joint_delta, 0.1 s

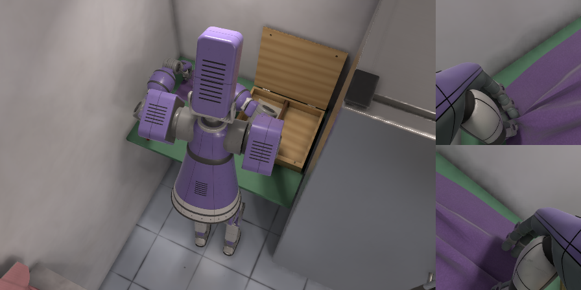R joints 61 -4 -74 63 9 -72 73, 514 108 39, -1 0 -100, 100 -6 -1, 50, tips 15 14 125, 24 80 127, 6 78 126, -10 40 66. L joints 39 32 -18 74 38 -56 -2, 551 315 37, -2 0 -100, -99 12 2, 0, tips 16 -41 122, 23 -55 124, 6 -54 123, -10 -43 56. Torso joints 510. Base. Camera -643 -246 1687, 45 15 -88, 29 -96 -2

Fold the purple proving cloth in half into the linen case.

R513492482486509506518509t500496500i500504500m500506500r500500500 L500500500500501500500500t500495498i500503499m500502499r500500500 B500500500
